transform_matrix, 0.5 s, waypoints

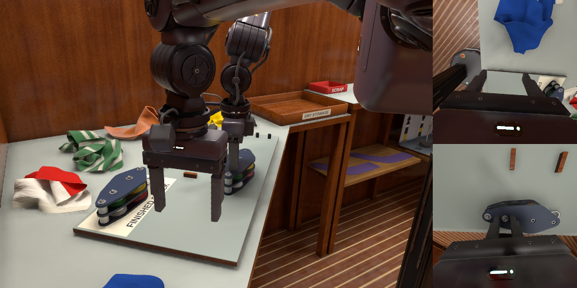R 390 33 80, 0 0 -100, 14 -99 0, 22. L 385 347 146, 0 0 -100, 100 1 0, 79. Base. Camera 223 736 416, 27 -89 -37, -96 -29 0
right matrix: 0.990 0.141 0.002 0.390 0.141 -0.990 -0.003 0.033 0.001 0.003 -1.000 0.080; gripper: 0.022
left matrix: -0.009 1.000 0.002 0.385 1.000 0.009 -0.002 0.347 -0.002 0.002 -1.000 0.146; gripper: 0.079
base: 0.000 0.000 0.000

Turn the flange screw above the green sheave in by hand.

right matrix: 0.271 0.962 -0.004 0.391 0.962 -0.271 -0.002 0.032 -0.003 -0.003 -1.000 0.081
left matrix: -0.009 1.000 0.003 0.385 1.000 0.009 -0.003 0.347 -0.003 0.003 -1.000 0.147
